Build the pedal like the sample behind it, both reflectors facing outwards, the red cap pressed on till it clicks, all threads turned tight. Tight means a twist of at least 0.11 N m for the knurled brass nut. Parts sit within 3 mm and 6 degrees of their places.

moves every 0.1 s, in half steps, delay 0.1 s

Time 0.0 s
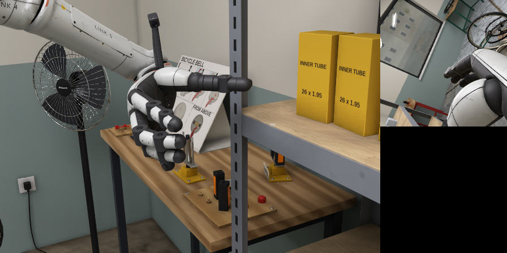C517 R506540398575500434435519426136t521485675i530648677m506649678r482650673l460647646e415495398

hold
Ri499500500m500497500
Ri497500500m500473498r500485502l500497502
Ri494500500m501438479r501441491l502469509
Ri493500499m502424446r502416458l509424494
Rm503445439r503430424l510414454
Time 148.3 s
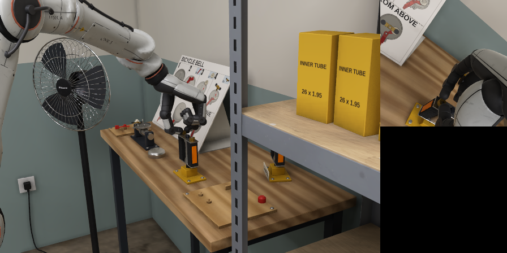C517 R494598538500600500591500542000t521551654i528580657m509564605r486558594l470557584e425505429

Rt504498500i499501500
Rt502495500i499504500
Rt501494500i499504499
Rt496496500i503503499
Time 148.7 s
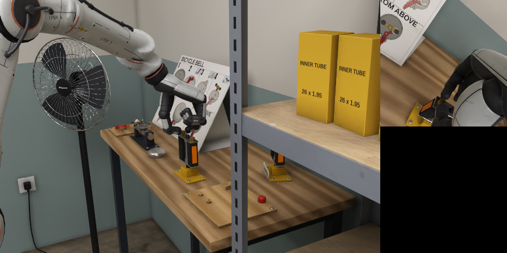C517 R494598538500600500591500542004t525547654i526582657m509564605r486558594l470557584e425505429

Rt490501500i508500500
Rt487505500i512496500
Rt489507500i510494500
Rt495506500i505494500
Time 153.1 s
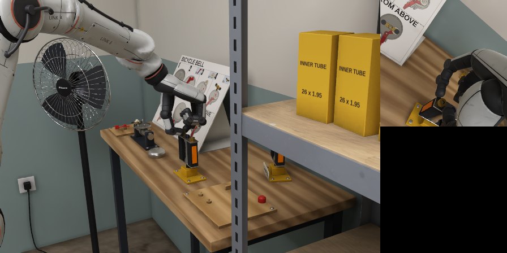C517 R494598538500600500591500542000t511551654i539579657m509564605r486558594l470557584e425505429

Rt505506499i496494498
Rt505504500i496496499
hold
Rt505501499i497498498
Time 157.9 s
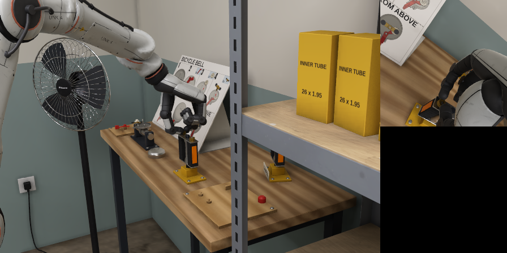C517 R494597538500600500591500542000t519551654i529579657m509564605r486558594l470557584e425505429

hold
Rt504498500i499501500
Rt502495500i499504500
Rt501494500i500505500
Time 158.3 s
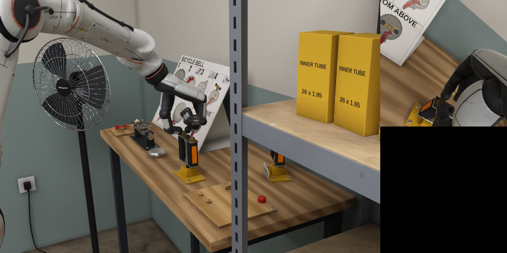C517 R494597538500600500591500542001t525549654i526581657m509564605r486558594l470557584e425505429

Rt496496500i503503500
Rt491501500i509500500
Rt487505500i512496500
Rt489507500i510494500
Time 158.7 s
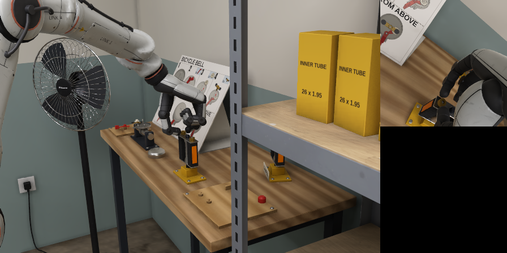C517 R494598538500600500591500542006t519546654i532584657m509564605r486558594l470557584e425505429

Rt494506500i504494500
Rt501506500i499494499
Rt505506499i496494498
Ri496495498
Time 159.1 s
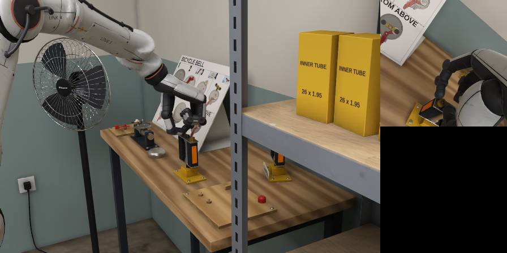C517 R494598538500600500591500542000t512554655i538576657m509564605r486558594l470557584e425505429

Rt504502499
Rt504501499i496498498
Rt506501499
Rt507500499i495499498
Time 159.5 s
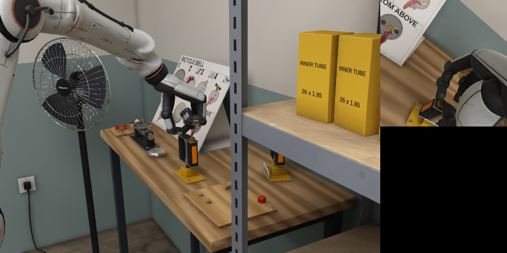C517 R494598538500600500591500542000t514554655i535577657m509564605r486558594l470557584e425505429

Rt508501498i495498498
Rt508501498i495498498
Rt507502498i495497498
Rt506503499
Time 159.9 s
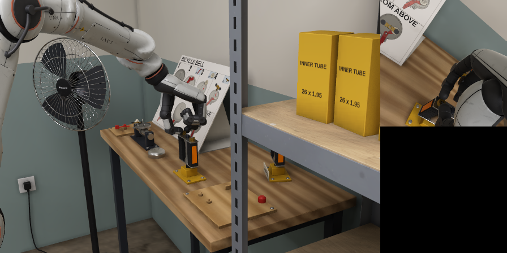C517 R494598538500600500591500542000t521551654i529579657m509564605r486558594l470557584e425505429

Rt504503499
Rt502500500i500499499
Rt502496500i500503499
Rt501494501i499505500
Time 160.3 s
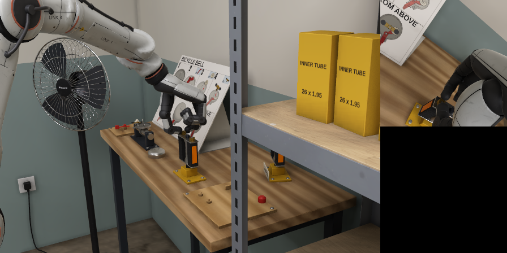C517 R494598538500600500591500542000t525550654i526580657m509564605r486558594l470557584e425505429

hold
Rt499497500i500502500
Ri501501500
Rt498500500
Rt500501500i499500500
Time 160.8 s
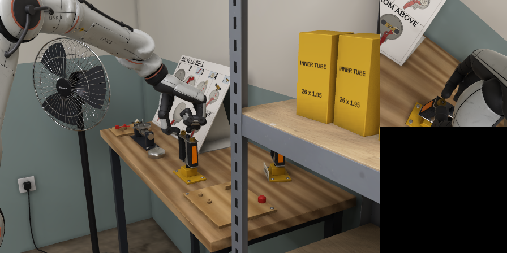C517 R494598538500600500591500542008t525545654i526584657m509564605r486558594l470557584e425505429

Ri499502500m500499501r500499500
Rt500502500m499498501r499499500l500499500
Rt500501500
Ri500502500
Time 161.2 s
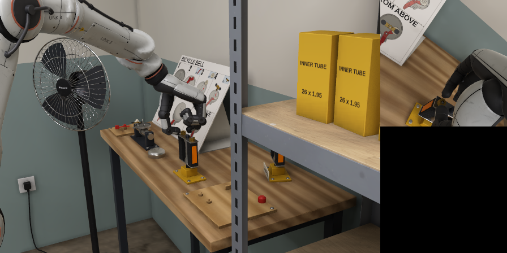C517 R494598538500600500591500542007t525546654i525586657m509562606r486557594l470556584e425505429

hold
hold
hold
R500500498
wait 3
Rt500504500i500496500
Rt500505500i500495500
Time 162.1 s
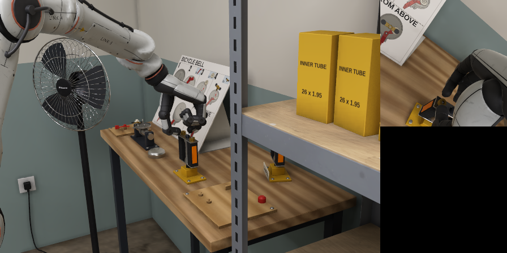C517 R494598538500600500591500542007t525546654i525588657m508562606r486557594l469556584e425505429

Ri500495500
Rt500498500i501494499
Ri501494500
Ri501495500
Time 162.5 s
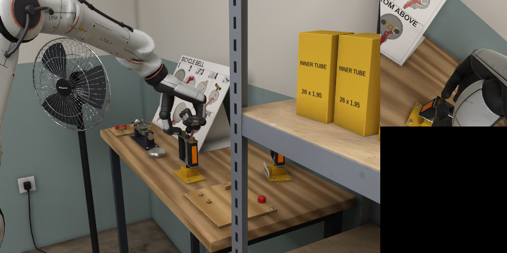C517 R494598538500600500591500542001t524549655i526583657m508561605r486557594l469556584e425505429

Rt500501500i500499499
Rt500504499i500498498m500500496r500500497l501500497
Rr500500496
Rt500504499i500497499m500500495r500500496l501501496
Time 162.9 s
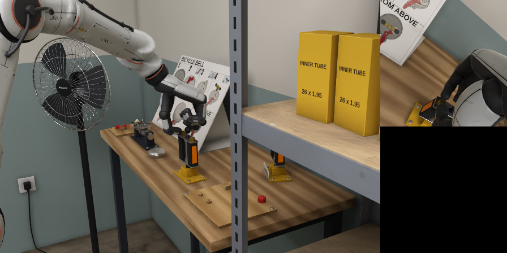C517 R494598538500600500591500542001t524549654i526580657m509562603r486557592l470556583e425505429

Rm500500495r500500496l501501496
Rr500500496
Rm500500496r500501496l500501497
Rm500501497l500501497
